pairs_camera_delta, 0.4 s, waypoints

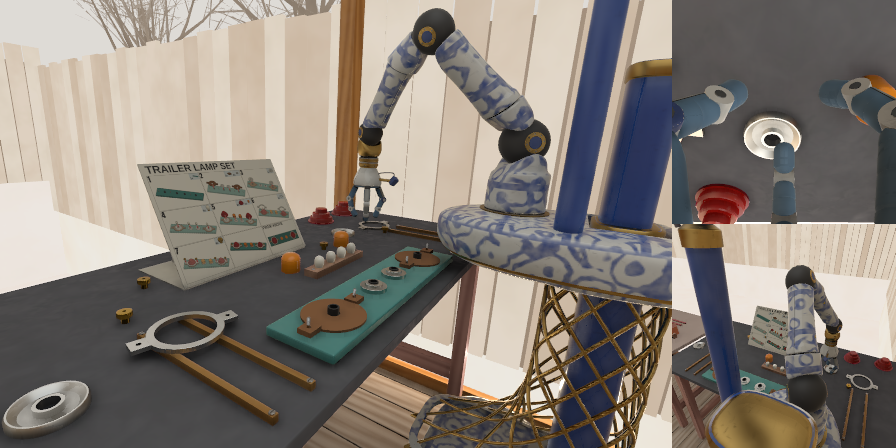R 94 -31 1140, -4 97 24, -90 7 -44, 59, tips 0 -38 147, 32 18 147, -32 19 146. Base. Camera 319, 3 -97 -23

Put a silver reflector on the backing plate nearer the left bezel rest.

position x=-28 y=-6 z=+25 rotation rx=+0.1 ry=+0.0 rz=+0.1 grip=+30 thumb thumb_x=+0 thumb_y=-16 thumb_z=+0 index index_x=+14 index_y=+9 index_z=+0 middle middle_x=-14 middle_y=+9 middle_z=+0 | base forward=+0 left=+0 turn_left=+0.0
